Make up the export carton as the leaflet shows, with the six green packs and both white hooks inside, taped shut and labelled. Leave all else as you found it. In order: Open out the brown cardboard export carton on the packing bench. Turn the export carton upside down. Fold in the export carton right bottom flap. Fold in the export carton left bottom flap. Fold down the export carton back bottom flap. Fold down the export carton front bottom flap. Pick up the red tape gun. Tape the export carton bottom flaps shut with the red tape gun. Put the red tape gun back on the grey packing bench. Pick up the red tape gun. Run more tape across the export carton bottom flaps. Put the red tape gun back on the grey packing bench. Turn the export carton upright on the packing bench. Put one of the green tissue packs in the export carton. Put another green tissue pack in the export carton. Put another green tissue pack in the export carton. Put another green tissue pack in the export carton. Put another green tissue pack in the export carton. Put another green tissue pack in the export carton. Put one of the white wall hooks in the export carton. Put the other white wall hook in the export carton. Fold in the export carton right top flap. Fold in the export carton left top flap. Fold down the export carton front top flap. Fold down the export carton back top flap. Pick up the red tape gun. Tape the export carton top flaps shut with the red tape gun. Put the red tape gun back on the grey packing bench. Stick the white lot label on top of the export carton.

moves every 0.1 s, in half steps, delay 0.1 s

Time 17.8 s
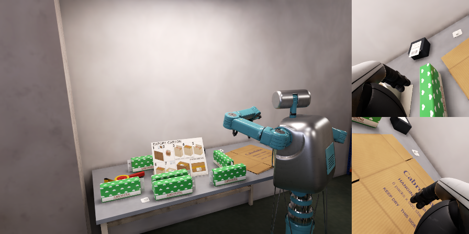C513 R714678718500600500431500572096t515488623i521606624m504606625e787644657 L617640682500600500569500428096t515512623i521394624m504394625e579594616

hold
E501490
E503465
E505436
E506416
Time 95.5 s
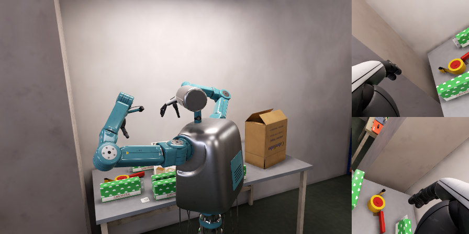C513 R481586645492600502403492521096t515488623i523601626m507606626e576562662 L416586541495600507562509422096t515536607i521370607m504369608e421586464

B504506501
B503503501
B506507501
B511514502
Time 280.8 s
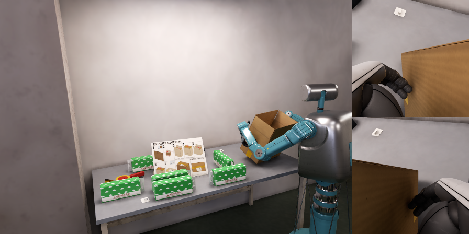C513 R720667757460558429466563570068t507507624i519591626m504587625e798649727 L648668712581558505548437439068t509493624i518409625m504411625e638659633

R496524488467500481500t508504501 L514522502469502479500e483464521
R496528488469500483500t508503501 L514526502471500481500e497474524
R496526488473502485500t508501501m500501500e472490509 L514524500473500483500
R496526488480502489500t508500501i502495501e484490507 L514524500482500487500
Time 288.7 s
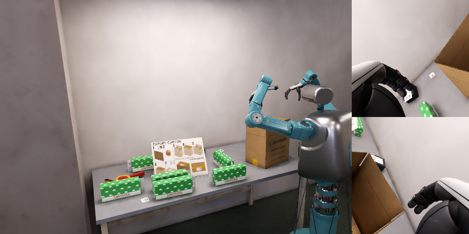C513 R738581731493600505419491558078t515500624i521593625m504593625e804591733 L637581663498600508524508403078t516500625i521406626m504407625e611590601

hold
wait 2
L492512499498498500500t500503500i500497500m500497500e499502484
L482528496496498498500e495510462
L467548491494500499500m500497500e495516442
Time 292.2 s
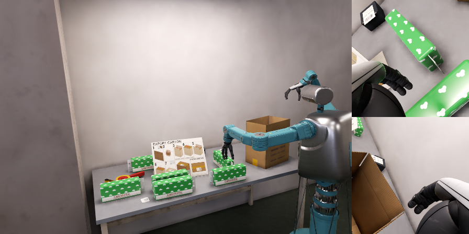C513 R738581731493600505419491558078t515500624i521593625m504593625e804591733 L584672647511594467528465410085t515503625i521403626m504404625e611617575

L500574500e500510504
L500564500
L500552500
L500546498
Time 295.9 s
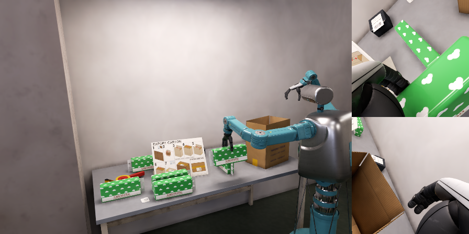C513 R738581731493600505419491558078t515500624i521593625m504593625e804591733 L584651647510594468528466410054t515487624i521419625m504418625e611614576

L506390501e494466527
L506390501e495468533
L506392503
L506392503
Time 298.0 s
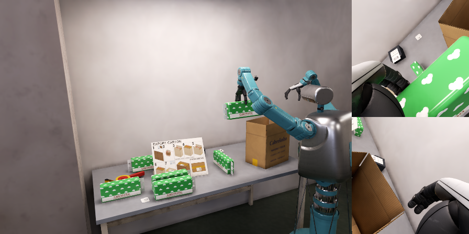C513 R738581731493600505419491558078t515500624i521593625m504593625e804591733 L610574654511594467528466410054t515487624i521419625m504418625e622568597

R502472498e492478499 L502470498500500502500e506470497
R502458496e492466497 L504458496e508458499
R502450498e490458495 L502448498e510454505
R500448500e491456495 L500446500e511450507
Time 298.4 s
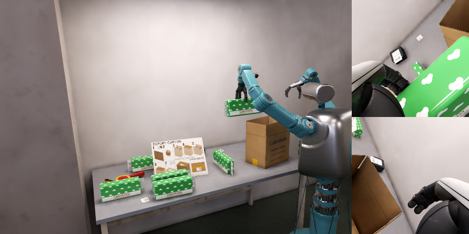C513 R738575731493600505419491558078t515500624i521593625m504593625e802586733 L610568653510594468528466410054t515487624i521419625m504418625e623562597

R500452500e495456492 L500450500e510452505
R500456500e497460494 L500456500e508456503
R500460500e499464494 L500458500e506458503
R500458502e497462494 L500456502e508456503
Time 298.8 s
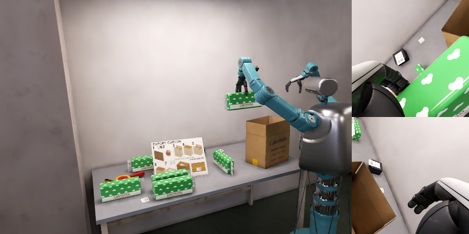C513 R739564730493600505419491558078t515500624i521593625m504593625e801576731 L610557653510594468528466410054t515487624i521419625m504418625e625552598

R500458502e497462494 L500458502e506458503
R500460500e497462494 L500460500e506458501
R498462500e498464496 L500460500e506460501
R498462500e498466496 L500460502e504460504
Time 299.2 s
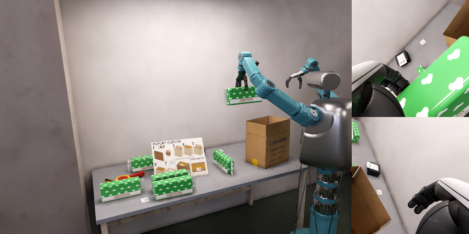C513 R738555731493600505419491558078t515500624i521593625m504593625e800568730 L610548653510594468528466410054t515487624i521419625m504418625e627543598

R500464502e502464496 L498464502e504460502
R500470502e506470495 L498470502e502464498
R500484502e504482498 L500482502e498476498
hold
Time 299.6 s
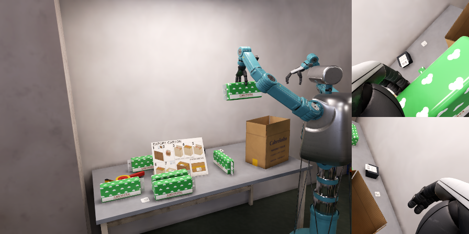C513 R738548731493600505419491558078t515500624i521593625m504593625e800561729 L610541654510594467528466410054t515487624i521419625m504418625e627534598

hold
L500498500t500473494
hold
hold
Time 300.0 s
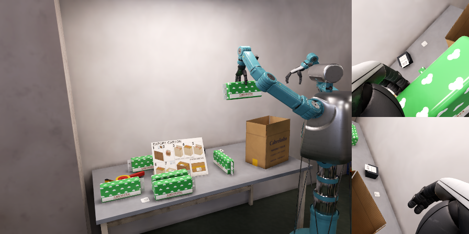C513 R738548731493600505419491558078t515500624i521593625m504593625e801560729 L609540654510594467528466410054t515487624i521419625m504418625e627533598

B502500496
B508500484
B518499466
B526498451
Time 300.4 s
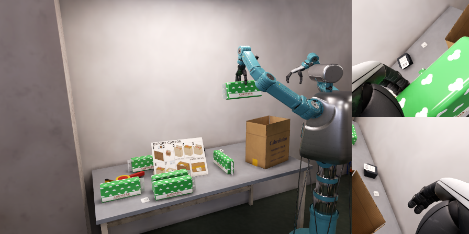C513 R740547732493600506420491560078t515500624i521593625m504593625e802560729 L610540657509594468527466410054t514487624i521419625m504418625e626533601

B530497443
B529497442
Lt502473495 B525497450
L502496493500500500500 B518498464
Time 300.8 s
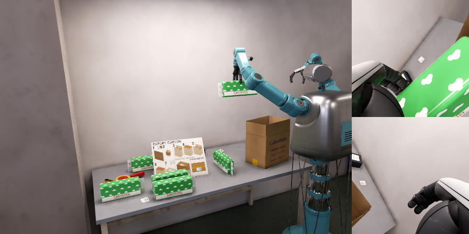C513 R753548743494600506432491572078t515500624i521593625m504593625e815560729 L613540691504594466511466407054t514487624i521419625m504418625e620533632

B509499482
hold
hold
hold
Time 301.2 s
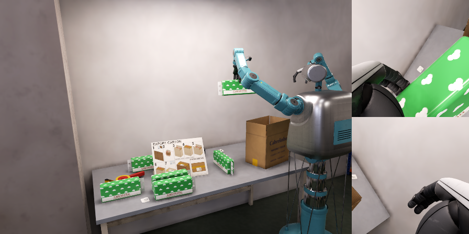C513 R760548747495600507437491577078t515500624i521593625m504593625e820560728 L616540704501594465505465406054t514487624i521419625m504418625e619533645

hold
hold
hold
hold
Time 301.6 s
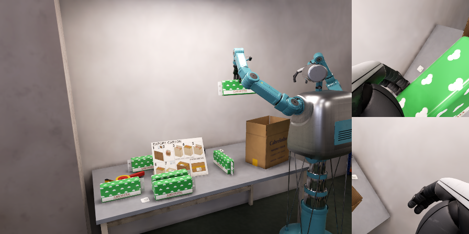C513 R760547746495600507437491577078t515500624i521593625m504593625e820560728 L616540703502594466505466406054t514487624i521419625m504418625e619533645

Lt503473495m500512497
hold
hold
E496501
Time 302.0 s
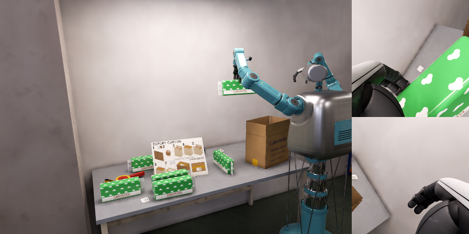C513 R760547746495600507437491577078t515500624i521593625m504593625e820560728 L616540703502594466505466406054t515487624i521419625m504418625e619533645

E477506
E446513
E413521
E389527
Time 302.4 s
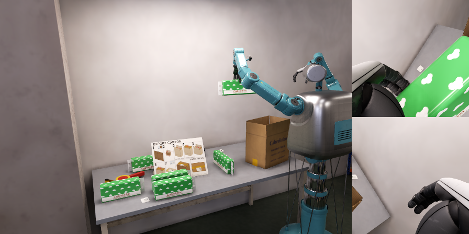C513 R760547746495600507437491577078t515500624i521593625m504593625e820560728 L616540703502594466505466406054t515487624i521419625m504419625e619533645

E380529
E388527
E413521
E448512
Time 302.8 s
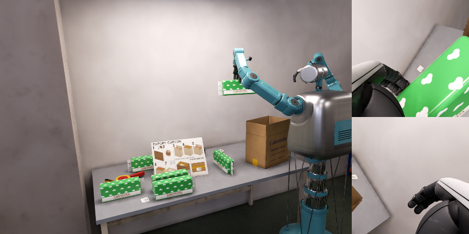C513 R760547746495600507437491577078t515500624i521593625m504593625e820560728 L616540703502594466505466406054t515487624i521419625m504419625e619533645

hold
hold
hold
hold
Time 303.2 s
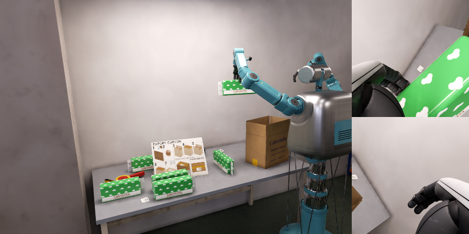C513 R760547746495600507437491577078t515500624i521593625m504593625e820560728 L616540703502594466505466406054t515487624i521419625m504419625e619533645

hold
hold
L512506504500498500500
L527516509500496500500e499496488
L547530517498492499500e500492482
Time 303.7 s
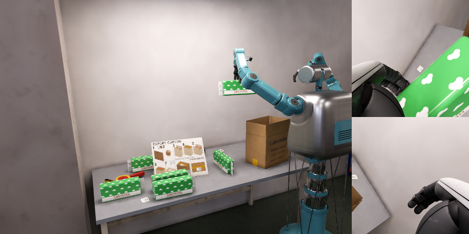C513 R760547746495600507437491577078t515500624i521593625m504593625e820560728 L618541704502594466506466406054t515487624i521419625m504419625e619534645

L565540521498488499500e498496490
L579548526498486499500e499504502
L582554528498484499500e501506512
L583554530498484499500e506502519
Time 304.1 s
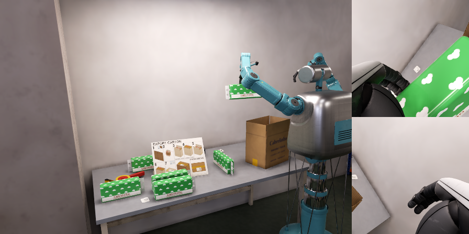C513 R760547746495600507437491577078t515500624i521593625m504593625e820560728 L632550709505593465514464408054t516487624i521419625m504419625e619533643

L584552528498484499500e512498526
L585552527499484497500e516498530
L586552529499486497500e521498535
L583554530498486499500e525496539
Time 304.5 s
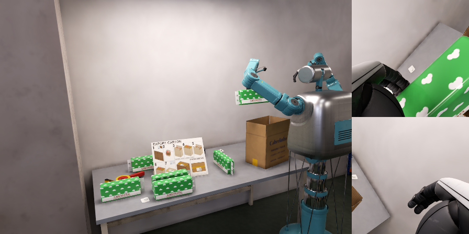C513 R760547746495600507437491577078t515500624i521593625m504593625e820560728 L651562715510593464525463410054t516487624i521419625m504419625e621533648

L584554528498484499500
L584554528499484497500
L584554528499484497500
L582552528498484499500
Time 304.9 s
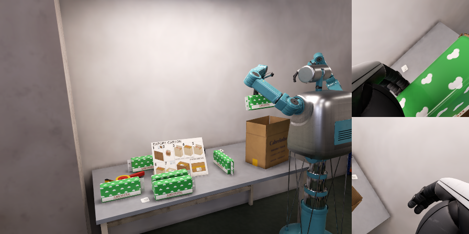C513 R760547746495600507437491577078t515500624i521593625m504593625e820560728 L669574722515592464534461414054t516487624i521419625m504419625e627532658

L582552528498486499500t500473495i500518497m500511498
L579550526498486499500
L573546523499486497500
L554534518499490497500
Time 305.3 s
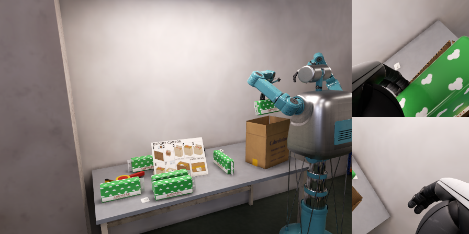C513 R760547746495600507437491577078t515500624i521593625m504593625e820560728 L687586727519592464543460419054t515487624i521419625m504418625e637534669

L534522512500494500500
L515508505
hold
L500498500
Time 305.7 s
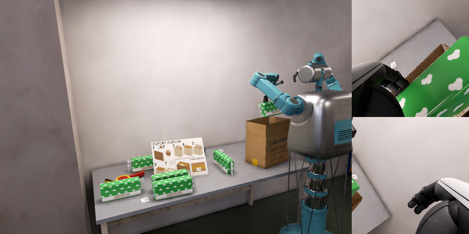C513 R760547746495600507437491577078t515500624i521593625m504593625e820560728 L693590730520591465547460421054t514487624i521419625m504418625e643535675

hold
L500502500
L500514500498500499500
L501532498496498498500t502473495e496508503
L502560496496498496500e494518508
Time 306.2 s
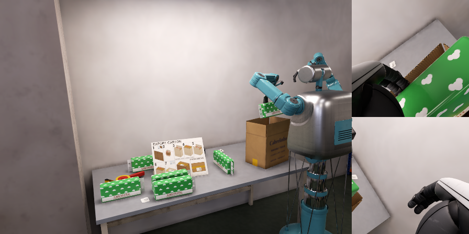C513 R760547746495600507437491577078t515500624i521593625m504593625e820560728 L693592730521591464546459422054t514487624i521419625m504418625e643536675

L503582495496498496500
L503596495495498497500
L503602495495498497500
L503606495495498497500
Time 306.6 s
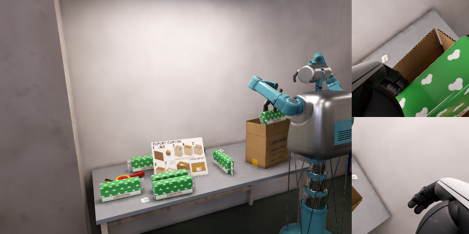C513 R760547746495600507437491577078t515500624i521593625m504593625e820560728 L694610729524589461547455424054t515487624i521419625m504418625e641542678

L502606496e500546522
L504606497499500497500e505546522
L504606496499500497500e506552523
L503606495498500499500e509554522
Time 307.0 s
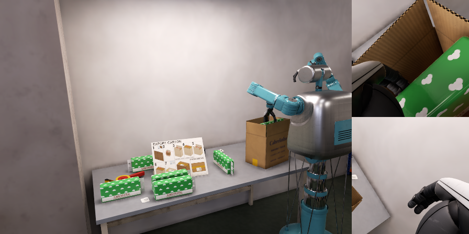C513 R760547746495600507437491577078t515500624i521593625m504593625e820560728 L695634728525588459546452425054t515487624i521419625m504418625e641553683

Re500500500 L502604496498500499500e504570520
L502604496e496584513
L502602496498500499500t503473495e496596509
L502596496
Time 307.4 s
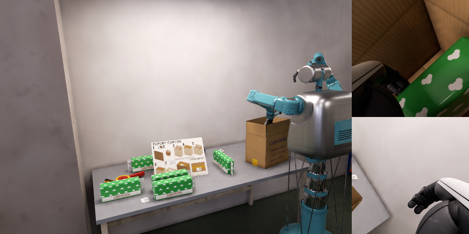C513 R760547746495600507437491577078t515500624i521593625m504593625e820560728 L695657727526587458546451426054t515487624i521419625m504418625e642568688

L503588495e504576500
L504578496e504572496
L504572493e508560497
L504564493e512544499
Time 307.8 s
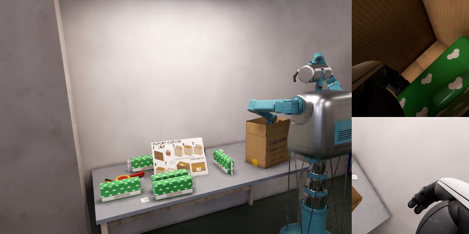C513 R760547746495600507437491577078t515500624i521593625m504593625e820560728 L696676726526587457546450426054t515487624i521419625m504418625e643586688

L504554496e511534496
L505542494e507536495
L504532493e502534492
L500522496e499526493
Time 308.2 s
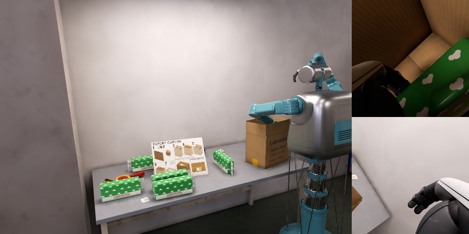C513 R760547746495600507437491577078t515500624i521593625m504593625e820560728 L697687724526587457545450426054t515487624i521419625m504418625e645595688

L501514498e502512496
hold
L503502499
hold
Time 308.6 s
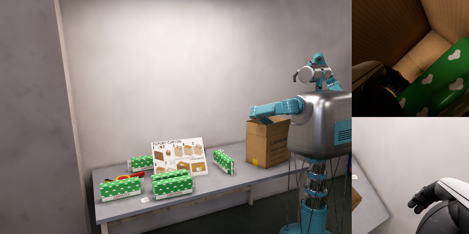C513 R760547746495600507437491577078t515500624i521593625m504593625e820560728 L697690724526587457546450426054t515487624i521419625m504418625e646598687

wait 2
Lt502479497i500514498m500509498
Lt500493500i500505500m500503500
Lt500501500i500499500m500499500
Lt500501500i500499500
L500500500t500501500i500498500m500498500
Lt500502500i500498500m500498500
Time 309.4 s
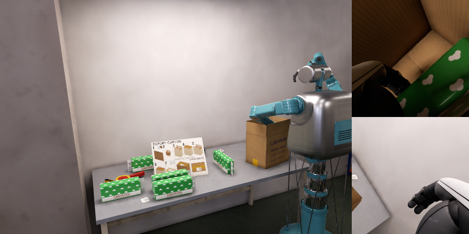C513 R760547746495600507437491577078t515500624i521593625m504593625e820560728 L697690724526587458546450426058t515490624i521417625m504417626e646598687

Lt500506500i500495500m500495500
Lt500505500m500496500
Lt500502500i500498500m500498500
hold
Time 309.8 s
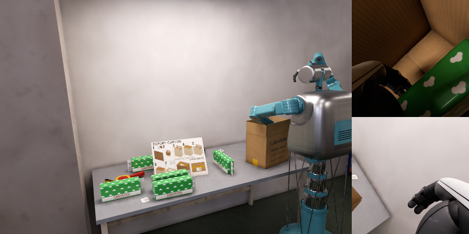C513 R760547746495600507437491577078t515500624i521593625m504593625e820560728 L697690724526587457546450426067t515494624i522412625m504412626e646598687

hold
hold
L500490500
L500478500
L499460502
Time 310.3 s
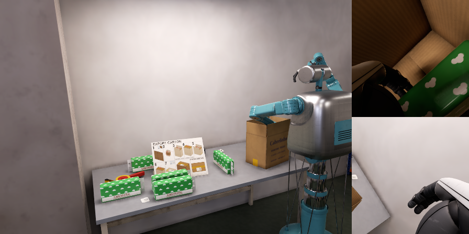C513 R760547746495600507437491577078t515500624i521593625m504593625e820560728 L697688724526587458546450426067t515494624i522412625m504412625e646598687

L498444504
L497426505
L496414504500500500500
L495404506e480438499
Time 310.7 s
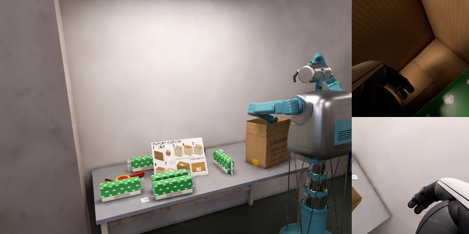C513 R760547746495600507437491577078t515500624i521593625m504593625e820560728 L697675725526587458546451426067t515494624i522412625m504412625e642591687

L496398509502500501500e483434498
L496394509e485436495
L494394508e487440494
L496392509502500501500e492442494
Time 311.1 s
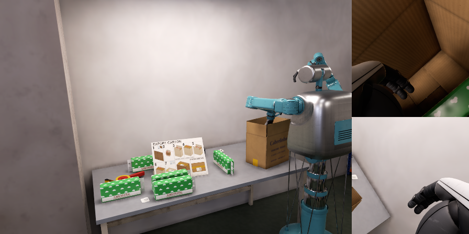C513 R760547746495600507437491577078t515500624i521593625m504593625e820560728 L695652726526588459546452425067t515494624i522412625m504412625e638578686

L496394509e496444494
L494394508503500504500e497442492
L494394508503500504500e501442489
L496394507504500504500
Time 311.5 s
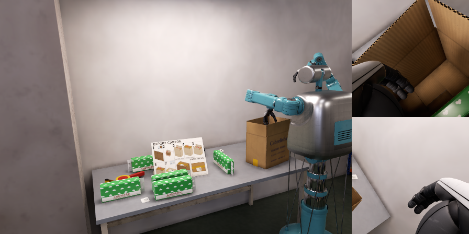C513 R760547746495600507437491577078t515500624i521593625m504593625e820560728 L694629728524589461547454424067t515494624i522412625m504412625e636565684

L493396505505500503500
L482402500505502503500
L467410490
L446426478501500503500
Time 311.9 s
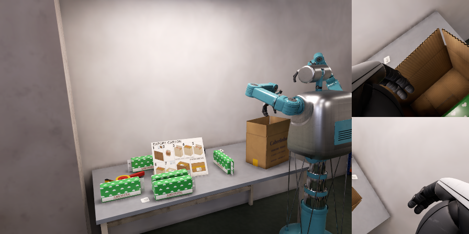C513 R760547746495600507437491577078t515500624i521593625m504593625e820560728 L691608729522591465548459422067t515494624i522412625m504412625e636554681

L428440469e451472446
L416452463500500500500e442480438
L410460460
L409464459
